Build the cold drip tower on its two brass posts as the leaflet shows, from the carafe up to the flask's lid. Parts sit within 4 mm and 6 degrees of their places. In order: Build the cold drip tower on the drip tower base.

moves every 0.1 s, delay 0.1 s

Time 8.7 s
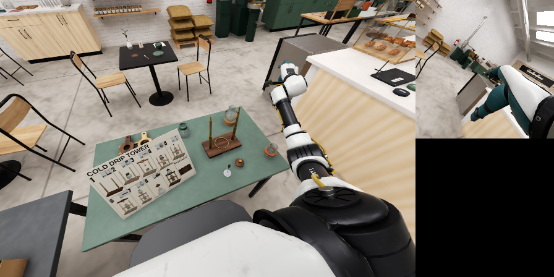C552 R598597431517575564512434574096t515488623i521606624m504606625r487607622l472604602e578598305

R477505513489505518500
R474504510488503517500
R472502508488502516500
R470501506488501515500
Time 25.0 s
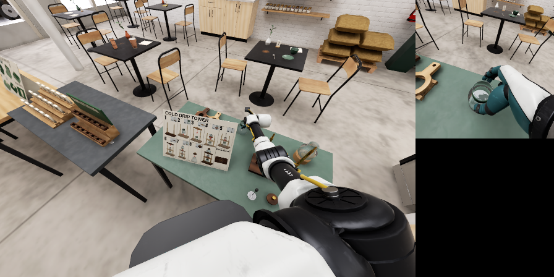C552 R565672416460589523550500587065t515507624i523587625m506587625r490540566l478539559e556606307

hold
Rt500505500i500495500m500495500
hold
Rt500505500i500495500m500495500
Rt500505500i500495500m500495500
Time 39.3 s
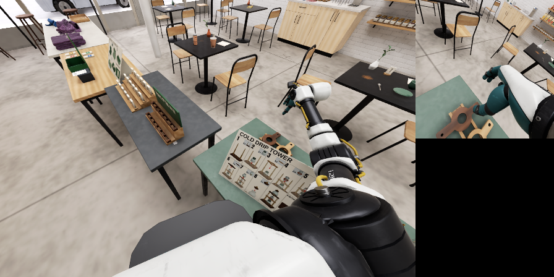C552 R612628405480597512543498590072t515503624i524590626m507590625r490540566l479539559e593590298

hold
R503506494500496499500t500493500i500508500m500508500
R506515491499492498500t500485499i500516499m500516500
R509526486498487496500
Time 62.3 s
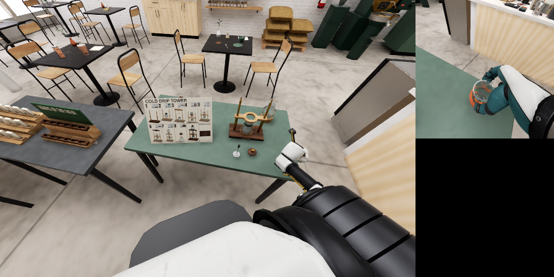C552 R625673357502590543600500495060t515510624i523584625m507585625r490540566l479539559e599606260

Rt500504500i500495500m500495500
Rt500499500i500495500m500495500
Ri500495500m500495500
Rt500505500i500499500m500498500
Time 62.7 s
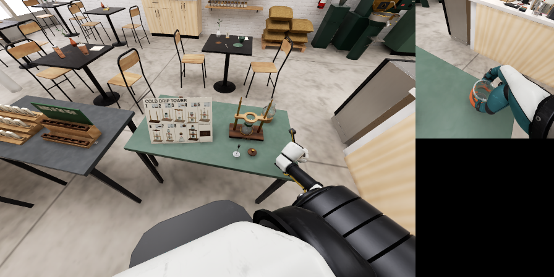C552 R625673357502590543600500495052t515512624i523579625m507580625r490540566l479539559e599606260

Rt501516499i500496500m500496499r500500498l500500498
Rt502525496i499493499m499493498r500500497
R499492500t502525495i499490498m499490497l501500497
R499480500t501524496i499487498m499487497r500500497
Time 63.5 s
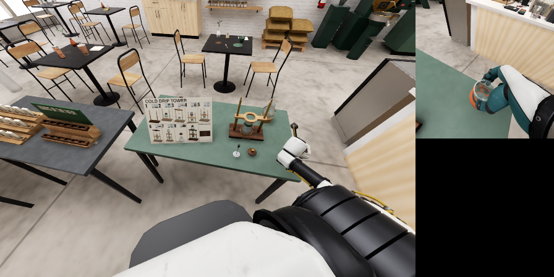C552 R622663359502590543600500495048t515515624i524577625m506578625r490540561l479540555e604600261

R463469534i499488498m500488497r500501497l500501498
R462471534
R462470533
R463468531500501500500r499501498l500501498
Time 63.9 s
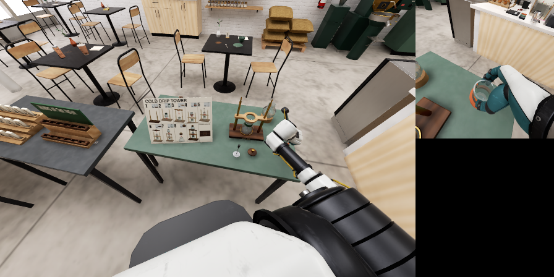C552 R609650371502590543600500495048t515515624i524577625m506578625r490541558l479541553e593608272

R464466531500502500500
R464466531
R464469533
R464472535
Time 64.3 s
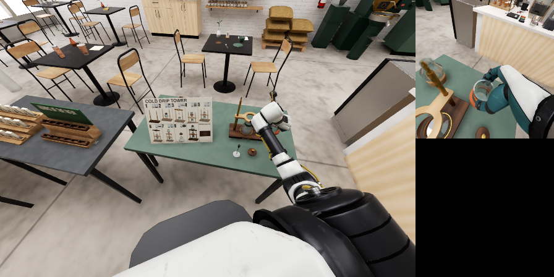C552 R595638384503591542600500493048t515515624i524577625m506578625r490542556l478542551e575614287

R465475538
R464478540t503525495r500501500
R466483539501499500500
R469490535
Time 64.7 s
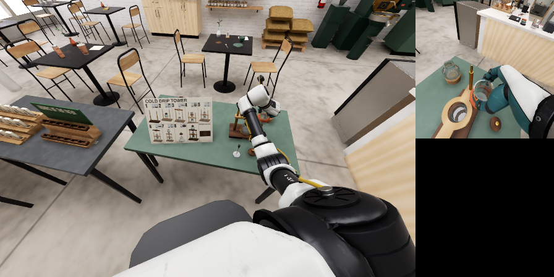C552 R583629397503591542600500493048t515515624i524577625m506578625r490542556l478542551e555610304

R476498526501499500500
R484507516501499500500
R492510507
hold
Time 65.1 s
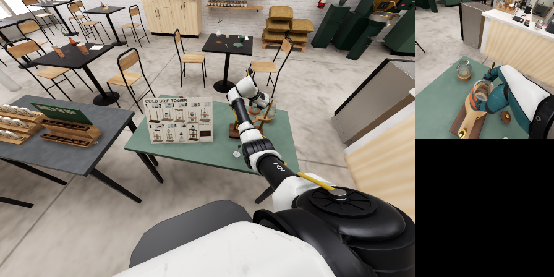C552 R571628411502590543600500494048t515515624i524577625m506578625r490542556l478542551e544602313

hold
hold
hold
hold
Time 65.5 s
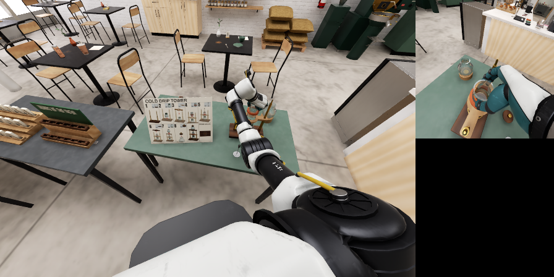C552 R570630412502590543600500495048t515515624i524577625m506578625r490543556l478542551e543602313

R500497498
hold
hold
R500498498
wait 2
R499499498
R499501498
R498503498
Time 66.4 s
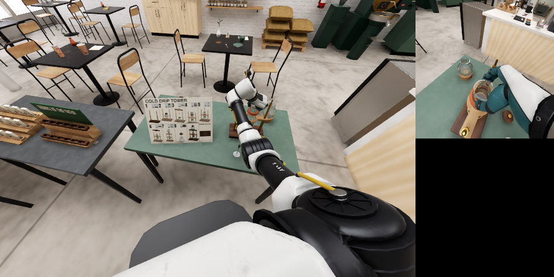C552 R571630412502590543600500495048t515515624i524577625m506578625r490543556l478542551e543602313

R499504499
R499504499
R499504498
R499504498
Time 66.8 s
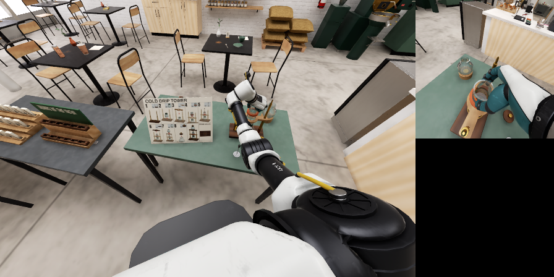C552 R571632412502590543600500495048t515515624i524577625m506578625r490543556l478542551e543602313

R499504498
R500503498
R499503498
R500504499
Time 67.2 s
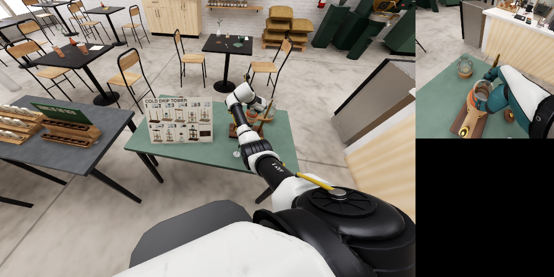C552 R571635412502590543600500495048t515515624i524577625m506578625r490543556l478542551e543603312

R499504499
R499504499
R499504498
R500504498
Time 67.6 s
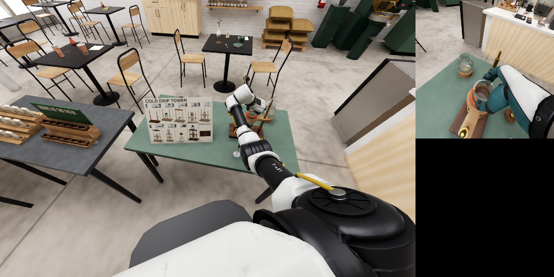C552 R571637412502590543600500495048t515515624i524577625m506578625r490543556l478542551e543603312

R500503498
R499503499
R499504499
R499503498
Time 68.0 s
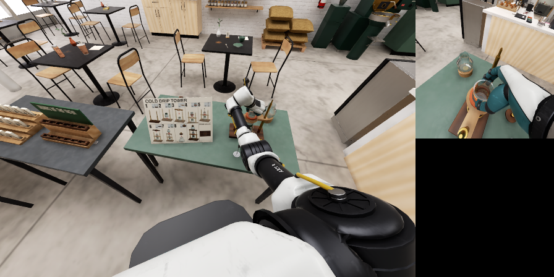C552 R571640412502590543600500495048t515515624i524577625m506578625r490543556l478542551e543604312

R499501498
hold
R500500498499500500500
R500498499500500500500
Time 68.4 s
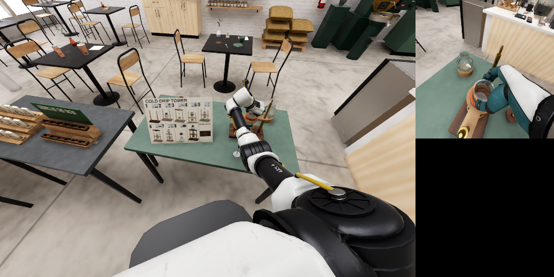C552 R571641412502590543600500495048t515515624i524577625m507578625r490543556l478542551e543604312

hold
hold
hold
hold
hold
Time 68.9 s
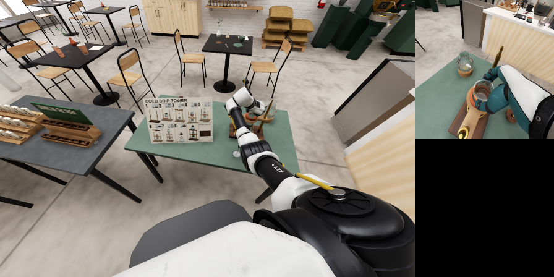C552 R571641412502590543600500495049t515514624i524577625m507579625r490543556l478542551e543604312

Rt501513498i499494499m500494498
Rt500501500i500499500m500499500
Rt500498500i500502500m500502500
Rt500496500i500504500m500504500
R499498498t500491500i500511500m500511500r500499502l500499501
Rt500487500i500514500m500512500r500497503l501497503
Rt500492500i500510500m500508500r500498506l501498505
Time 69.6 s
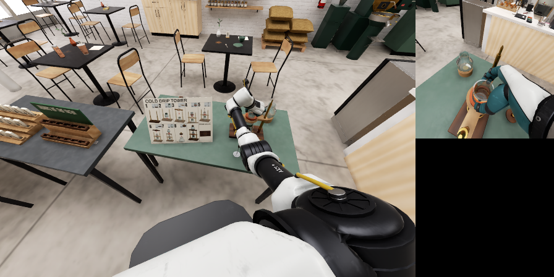C552 R571641412502590543600500495063t515507625i524585626m507586625r490542557l478541552e543604312

Rt500497500r500499504
Rt500501500i499500500r500500503l500500502
Rr500500502l500500502
R499493499r500500502
R500485499r500500502
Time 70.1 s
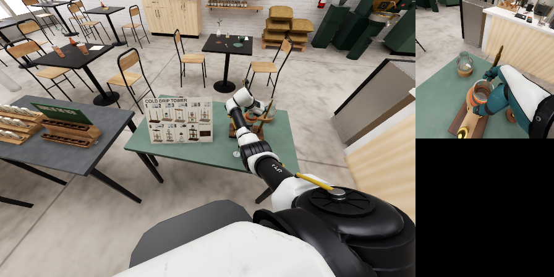C552 R571641412502590543600500495075t515502625i524592626m507591625r490540562l478539556e543604312

R500474499r500500502l501500502
R500465499r500500502
R499461499r500500502
R500463498l500500501
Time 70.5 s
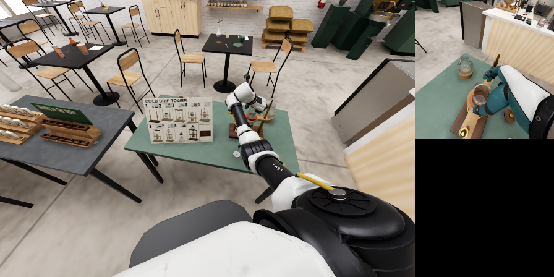C552 R571632412502590543600500495074t515502625i523591626m507591625r490540565l479539559e543603313

R500469498
R500476499
R499484499
hold
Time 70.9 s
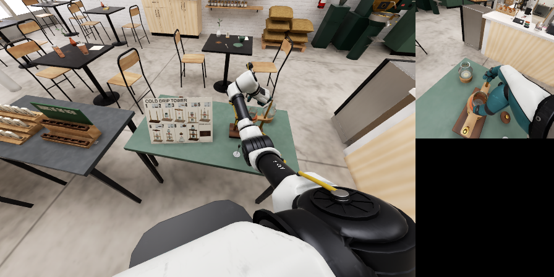C552 R571620412502590543600500495074t515502625i523591626m507591625r490540566l479539559e544600315

hold
hold
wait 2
Ri500501500m500499500
Rt500497500i498504500m499487497
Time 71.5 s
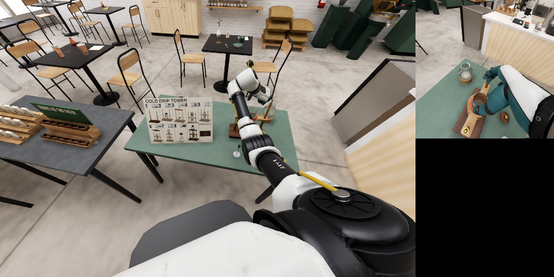C552 R571619412502590543600500495074t515502625i523592626m507591625r490540566l479539559e543599315

Rt500492500i495509500m498465482
Rt500488499i493512499m499458463
Rt500489498i494509498m501468454
hold
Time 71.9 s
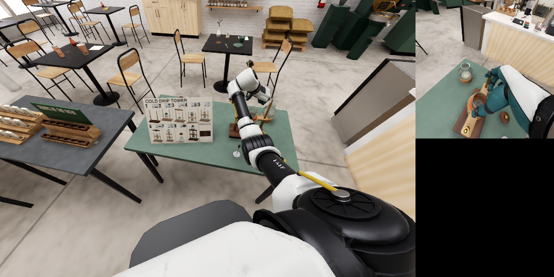C552 R571619412502590543600500495070t515492624i518603625m505551598r490540566l479539559e543599315

Rt500497499
hold
Rm500500499
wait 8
R496502492500496500500t500515502i500491501
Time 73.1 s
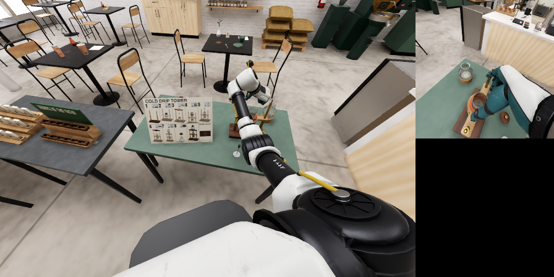C552 R571619412502590543600500495071t515488623i515603624m506544575r490540566l479539559e543599315

R492506485500491500500t500517502i500488501
R487512476499486500500t500515501i500489500
R485515470499483500500t500510500
R486520464499481500500t500511500i500493499
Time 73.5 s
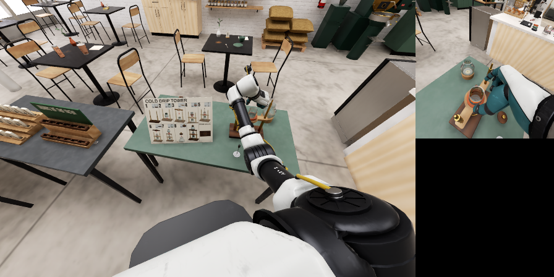C552 R567622406496591542600500508048t515504625i515590626m506544575r490540566l479539559e546606309

R488523461500480500500t500513500i500488500
R491526458500480500500i500488500
R492529457499480500500t500501500i500498500
R490532458499481500500t500508499i500491499m500500498r500500498l500500499
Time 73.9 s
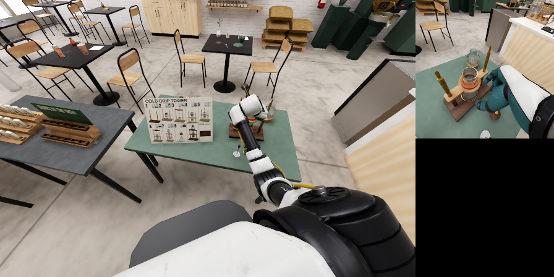C552 R562633390486591539594500535029t515517625i515579625m506544575r490540566l479539560e555619291

R486532462499481500500t500499500i500497500m500500499r500501500l501500500
R481528465499481499500t501509499i501488499m500500498r500500499l500500499
R477523469499481499500t500498500i500501500m500500501r500500501l500500501
R476522472499482500500t500499500
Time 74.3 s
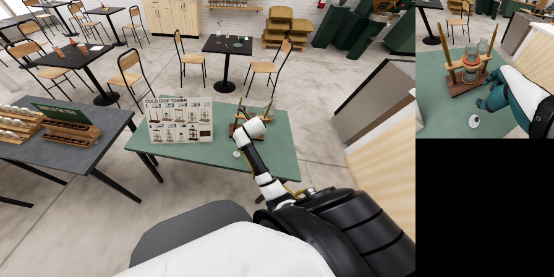C552 R556645375477592533581499558021t516521624i516571625m506544573r490540565l479539559e564625271

R480521476499485500500
R486521482500490500500
R492519490500494500500
R496512496
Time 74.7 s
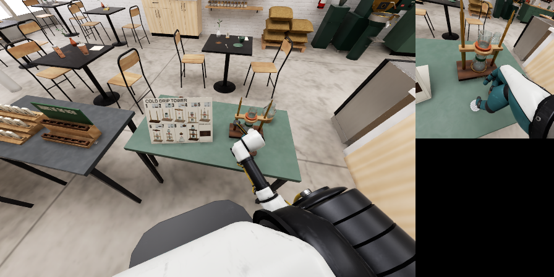C552 R549654367472592528569500572026t515519624i515575625m506544574r490540566l478539560e564628259

R498504499
hold
hold
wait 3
R499499502
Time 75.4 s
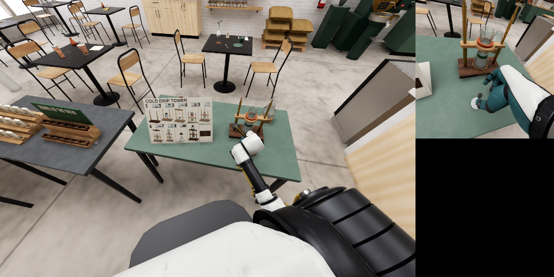C552 R548657366471592527568500573026t515519624i515575625m506544574r490540566l478539560e563628257

hold
hold
hold
R499510500t500505500i500496500
R499521500
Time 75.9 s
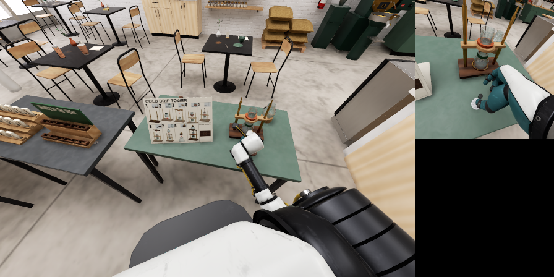C552 R548657367471592527568500573026t515519624i515575625m506544574r490540566l478539560e563628258

R499526499t500505500
R499521499t500501500i499500500
R500512499t500506499i500494499m500500499r500500499l500500499
Rt500501500i500498500m499500500r500500501l501500500
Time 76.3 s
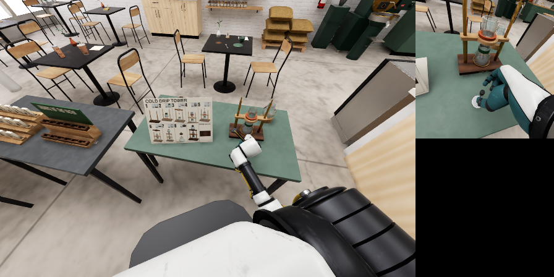C552 R548666367471592527568500573019t515524624i515572625m506544574r490540566l478539560e561629256

Rt500507499i501494499m500500499r500500499l500500499
R499498500t500498501i500501501m500500501r500500501l501500500
Rt500505499i500495499m500500499r500500499l500500499
Rt499503501i499498501m500500501r500500501l500500501
Rt500504500
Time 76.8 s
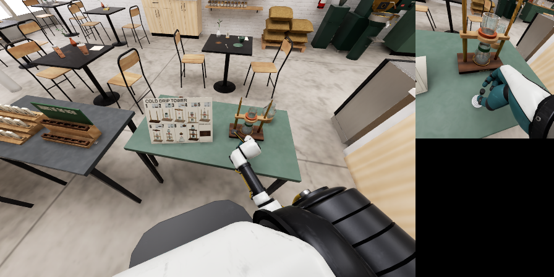C552 R548667367471592527568500573013t515527624i516568625m506543574r490540566l479539559e561629256

Rt500503501i500498501
Rt500505500i500495500
Ri500494500
Rt500505500i501494500
